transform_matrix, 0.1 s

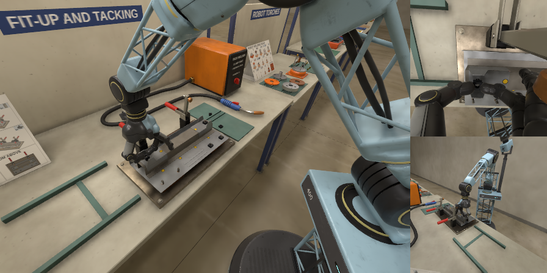R 714 -188 915, -1 -1 -100, -58 -82 1, 11, tips 0 -21 158, 30 95 176, 0 14 160, -30 95 176. Base. Camera 472 284 1433, 4 -77 -64, -99 -10 5
matrix: 0.817 -0.577 -0.011 0.714 -0.577 -0.817 -0.011 -0.188 -0.003 0.015 -1.000 0.915; gripper: 0.011; thumb: 0.000 -0.021 0.158; index: 0.030 0.095 0.176; middle: 0.000 0.014 0.160; ring: -0.030 0.095 0.176
base: 0.000 0.000 0.000

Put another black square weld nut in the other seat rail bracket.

matrix: 0.816 -0.578 -0.011 0.713 -0.578 -0.816 -0.010 -0.188 -0.003 0.014 -1.000 0.906; gripper: 0.000; thumb: 0.000 -0.015 0.155; index: 0.030 0.095 0.177; middle: 0.000 0.005 0.155
